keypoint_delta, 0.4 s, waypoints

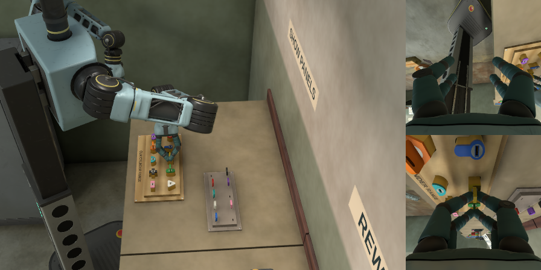R -127 1186 1156, 7 88 -47, 100 -3 7, 0, tips 19 -5 130, 19 10 131, -19 6 130, -19 -4 130. L -354 1121 1405, -9 90 -42, 98 0 -21, 64, tips 18 40 131, 19 -40 131, -19 -40 131, -19 40 131. Base. Camera 1255, 0 68 73, 100 1 0

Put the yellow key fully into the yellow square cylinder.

R500507499496500500505500501t500528480i500458465m500462466r500539465 L500500500504500499495500501t500500500i500500500m500500500r500500500 B500500500
